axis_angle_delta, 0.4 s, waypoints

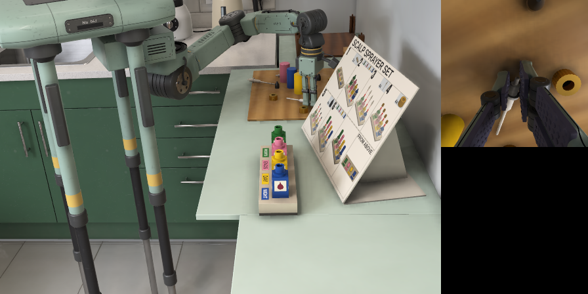R 631 -176 928, 0 0 -100, -79 -61 0, 11. Base. Camera -245 -1577 1585, 33 83 -44, 91 -40 -7

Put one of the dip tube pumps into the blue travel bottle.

position: -1.2 -1.4 9.2; rotation: -0.84 -0.53 0.10 2.5; gripper: 0.0
base: 0.0 0.0 0.0
